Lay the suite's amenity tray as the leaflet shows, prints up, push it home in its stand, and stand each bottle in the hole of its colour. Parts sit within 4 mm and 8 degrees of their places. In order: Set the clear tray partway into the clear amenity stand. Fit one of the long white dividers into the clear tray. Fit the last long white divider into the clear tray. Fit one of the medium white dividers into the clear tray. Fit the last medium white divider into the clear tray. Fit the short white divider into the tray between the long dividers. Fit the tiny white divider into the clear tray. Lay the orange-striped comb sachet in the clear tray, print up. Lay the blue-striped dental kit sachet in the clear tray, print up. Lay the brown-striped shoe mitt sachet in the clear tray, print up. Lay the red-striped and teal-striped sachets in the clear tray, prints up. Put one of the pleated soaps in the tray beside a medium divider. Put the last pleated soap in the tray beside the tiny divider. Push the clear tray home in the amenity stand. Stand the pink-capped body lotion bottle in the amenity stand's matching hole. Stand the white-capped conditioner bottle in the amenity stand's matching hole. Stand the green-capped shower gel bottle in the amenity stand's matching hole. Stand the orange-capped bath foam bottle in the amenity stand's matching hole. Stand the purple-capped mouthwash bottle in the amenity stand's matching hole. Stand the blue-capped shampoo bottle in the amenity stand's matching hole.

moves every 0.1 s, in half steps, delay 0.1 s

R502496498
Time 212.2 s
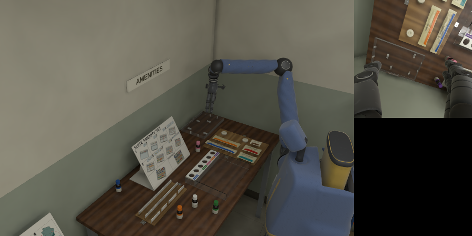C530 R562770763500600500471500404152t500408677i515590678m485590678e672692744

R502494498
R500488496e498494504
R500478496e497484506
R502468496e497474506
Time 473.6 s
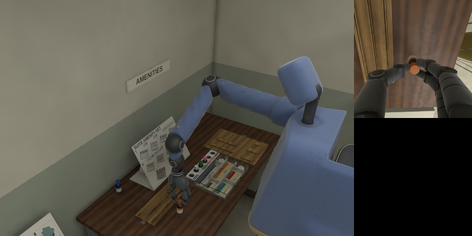C530 R504801565506600496583493445013t500482676i515517678m485518677e551679654

R539464584
R544482596
R546486600
R546486598
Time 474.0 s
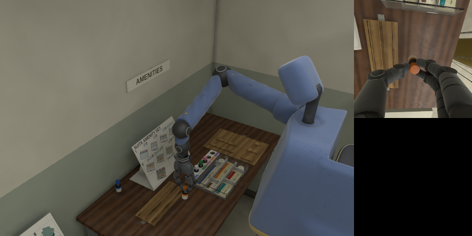C530 R513796585506600496583493445013t500482676i515517678m485518677e569672667

R544486596e598484557
R544486594e594482548
R546484596e597484544
R546484598e601488543
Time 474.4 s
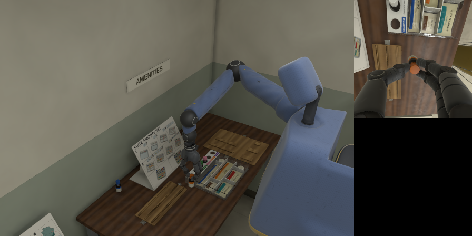C530 R521794604506600496583493445013t500482676i515517678m485518677e584670676

R546486598e599492537
R544486598e598494532
R544484598e594490526
R544486596e592492522
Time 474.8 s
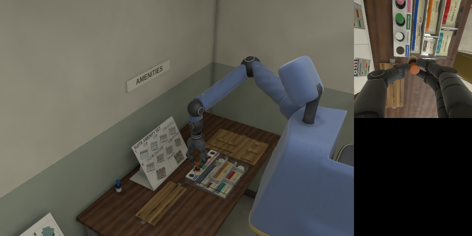C530 R532791628506600495583492445013t500482676i515517678m485518677e610666686

R546484596e591494518
R546484596e591496516
R544484598e583496511
R546486596e582502509
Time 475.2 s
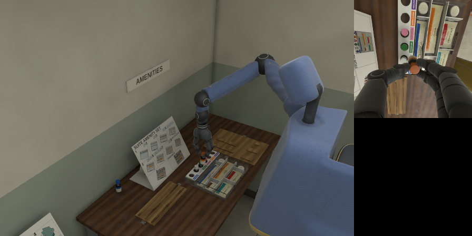C530 R540788647506600495583492445013t500482676i515517678m485518677e626665689

R544486596502502500500e574498504
R542498596
R536512591
R524536572
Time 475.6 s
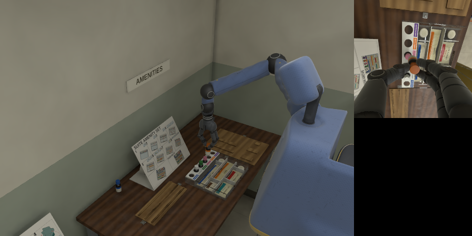C530 R550788671506600495583492445013t500482676i515517678m485518677e645666690

R512556551
R504554526
R501538510
R500518500
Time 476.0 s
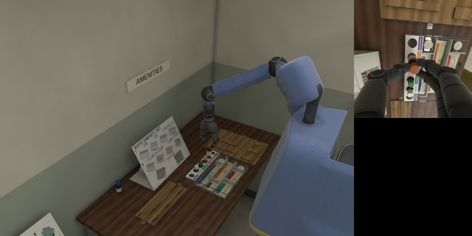C530 R552799679506600495583492445013t500482676i515517678m485518677e645671691

hold
R502496496502500500500
hold
R500500496e492496499
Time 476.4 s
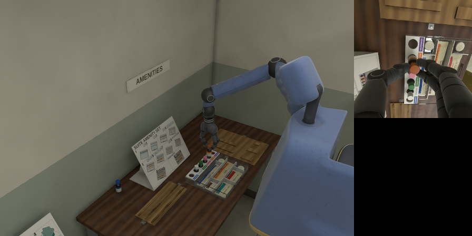C530 R552800679506600496583493445013t500482676i515517678m485518677e645671691

R500508496
R500518498502500500500
R500524498
R500530496
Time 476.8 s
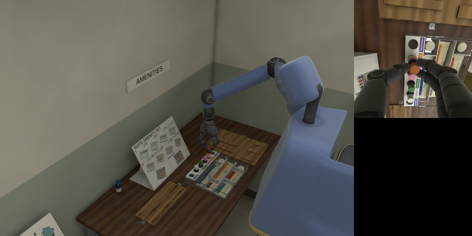C530 R552803679506600496583493445013t500482676i515517678m485518677e644671691

R500536496
R500540498
R500536496
R500524496
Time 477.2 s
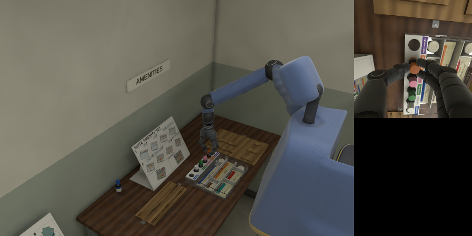C530 R552813679506600496583493445013t500482676i515517678m485518677e641676691

R502510496
R502500498
R500496498
hold
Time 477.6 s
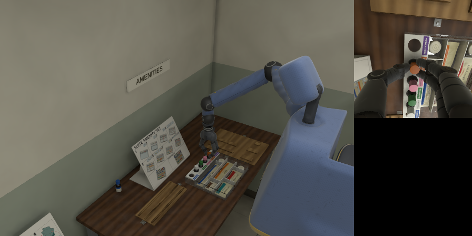C530 R552815679506600497583493445013t500482676i515517678m485518677e641677691

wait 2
Rt500505499i500496499m500497499
Rt500501500i500499500m500499500
Rt500499500i500501500m500501500
Rt500497500i500503500m500503500
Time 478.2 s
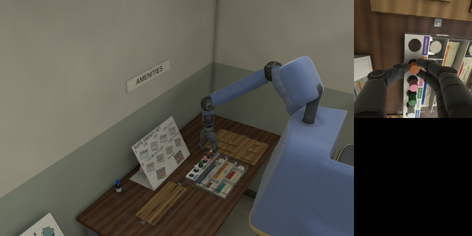C530 R552815679506600497583493445015t500481677i515518678m485518678e641677691

Rt500496500i500504500m500504500
Rt500492500i500509500m500509500
Rt500485500i500516500m500515500
Rt500487500
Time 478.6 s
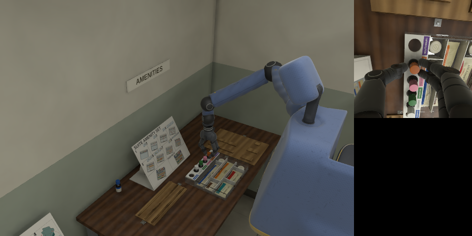C530 R552815679506600497583493445028t500474677i515524678m485525678e641677691

hold
hold
hold
hold
R500484496
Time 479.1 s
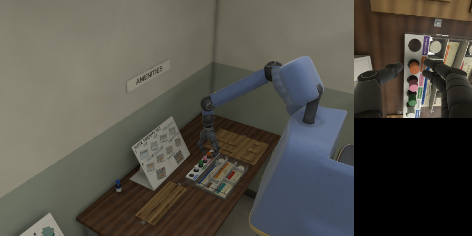C530 R552815679506600497583493445050t500463677i515536678m485535678e641677691

R500458496
R493440509500504502500e510474499
R479438532498512502500
R461454555496520502500
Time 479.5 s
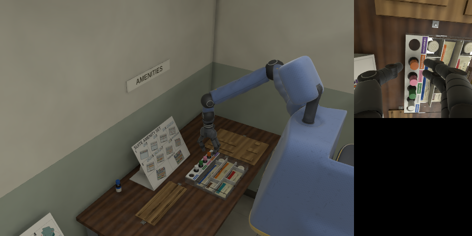C530 R551806681505600496582494443050t500463677i515536678m485535678e643672691

R447478574494528503500
R443494583496530504500
R442498587496530504500e452512498
R443496583497532506500e450512496
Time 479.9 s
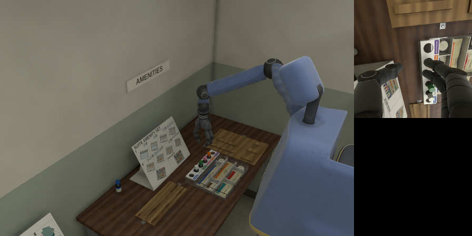C530 R539802697502600491569492428050t500463677i515536678m485535678e635673690

R441496581497532508500e450512496
R439496579499532508500
R433498577499532508500
R428500572499532508500
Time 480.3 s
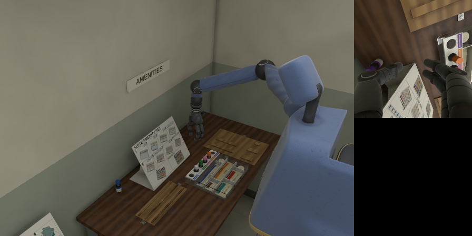C530 R526802715495599488550492414050t500463677i515536678m485535678e624676689

R424500568499532508500
R425500560501530506500
R432500548501526506500
R445500537501522506500
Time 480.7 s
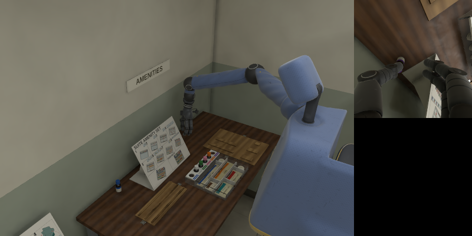C530 R512803728489599488532492406050t500463677i515536678m485535678e612680687

R462498525502516504500
R479498512504510502500
R490496503
hold
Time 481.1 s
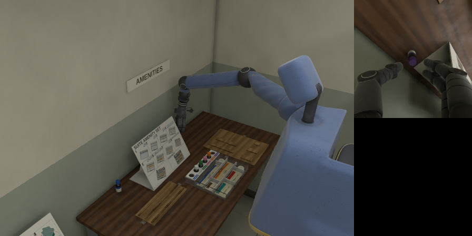C530 R502803734485598490520493402050t500463677i515536678m485535678e603684684

hold
hold
R497516494500500502500t500505500i500495500m500496500
R495536494
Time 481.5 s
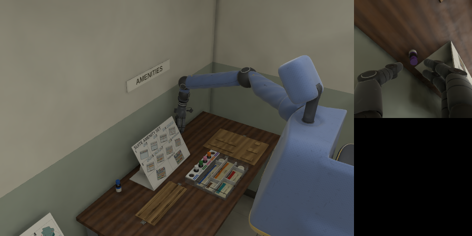C530 R502803735485598490520493402050t500463677i515536678m485535678e603684684

R497544492t500505500i500495500m500496500
R497538494t500505500i500495500m500496500
R497530494t500505500i500495500m500496500
R499526494t500505500i500495500m500496500
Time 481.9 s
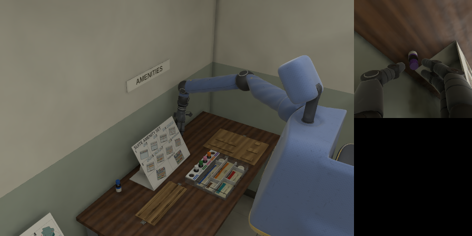C530 R501813734484598490520493402037t500470677i515529678m485530678e600690683

R500512496t500505500i500495500m500496500
R502500496t500505500i500495500m500496500
R502496496t500505500i500495500m500496500
Rt500505500i500495500m500496500
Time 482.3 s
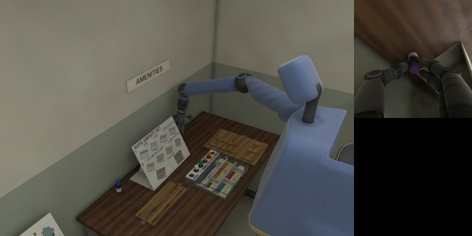C530 R501816734484598490520493402025t500477677i515523678m485525678e599691682

Rt500505500i500495500m500496500
Rt500505500i500495500m500496500
Rt500501500i500499500m500496500
Rt500499500m500496501
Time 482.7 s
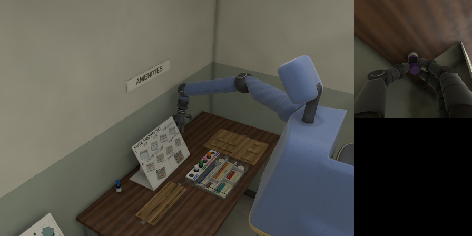C530 R501816734484598490520493402016t500481677i515519678m485521678e599691682

Rm500496500
Rt500502500i500499500m500500499
Rt500506498i500496499m500499499
Rt500509497i500494498m500496499
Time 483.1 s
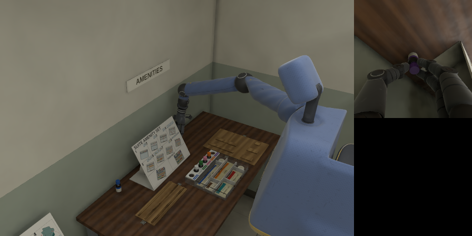C530 R501816734484598490520493402016t500480677i515519678m485519678e599691682

Rm500495499
Ri500494498m500495498
Rm500495498
hold
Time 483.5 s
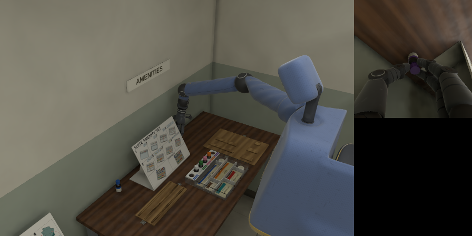C530 R501816734484598490520493402014t500482677i515518678m485519678e599691682

hold
hold
R502494496
hold
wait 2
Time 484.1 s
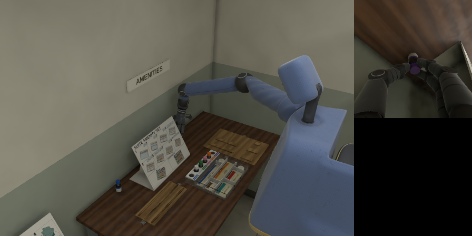C530 R501816734484598490520493402013t500482677i515518678m485518678e600691682

R502472496e488488499
R503444494500498500500
R511418491500494500500
R526412478500490500500
